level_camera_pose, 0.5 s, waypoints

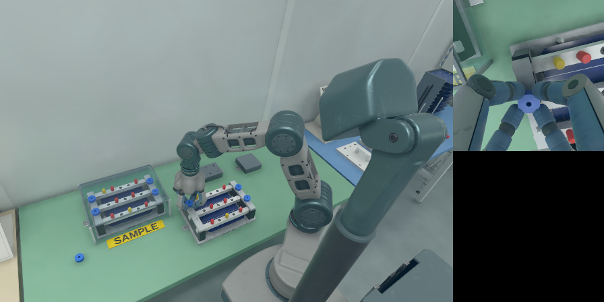R -55 821 677, 0 100 0, 88 0 -48, 21, tips 0 -19 157, 20 0 157, 0 21 158, -21 0 157. Base. Camera 921, 6 64 76, 100 -10 0
R486705419500600500588500452021t500500500i500500500m500500500r500500500 B500500500

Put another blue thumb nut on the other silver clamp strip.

R486707419500600500589500455006t500506497i492501497m499489495r509501496
